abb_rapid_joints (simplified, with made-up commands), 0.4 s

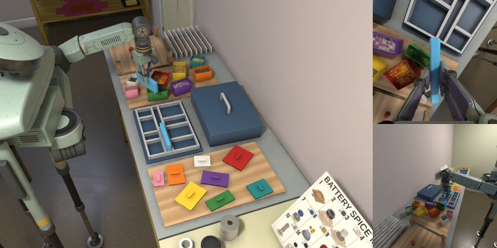R joints -110 106 76 96 72 102 59, 481 427 151, 0 0 -100, -75 -66 0, 16. Torso joints 606. Base. Camera 602 -815 1082, 3 71 -70, 100 -5 -1
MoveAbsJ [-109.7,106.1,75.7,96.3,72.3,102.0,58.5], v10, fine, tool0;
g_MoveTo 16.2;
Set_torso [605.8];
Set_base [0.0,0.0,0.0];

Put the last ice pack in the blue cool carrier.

MoveAbsJ [-107.9,104.7,73.3,105.3,71.0,101.8,65.1], v200, fine, tool0;
g_MoveTo 0.0;
